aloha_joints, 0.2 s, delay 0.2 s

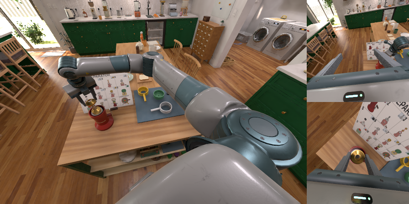R joints 85 14 -83 90 -110 88 62, 687 23 260, 28 7 -96, 23 -97 0, 57. L joints 87 68 -38 133 77 -85 -136, 562 324 616, 85 -23 -47, -28 -96 -3, 128. Torso joints 778. Base. Head -36 48. Camera 120 -43 721, 54 -39 -75, -59 -81 0
[1.521, 1.195, -0.659, 2.314, 1.342, -1.484, -2.375, 1.00, 1.477, 0.247, -1.442, 1.572, -1.926, 1.532, 1.078, 0.44, 0.778, 0.000, 0.000, 0.000, -0.627, 0.839]

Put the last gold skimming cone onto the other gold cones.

[1.520, 1.197, -0.659, 2.313, 1.343, -1.482, -2.376, 1.00, 1.468, 0.246, -1.447, 1.570, -1.937, 1.524, 1.078, 0.36, 0.778, 0.000, 0.000, 0.000, -0.625, 0.838]
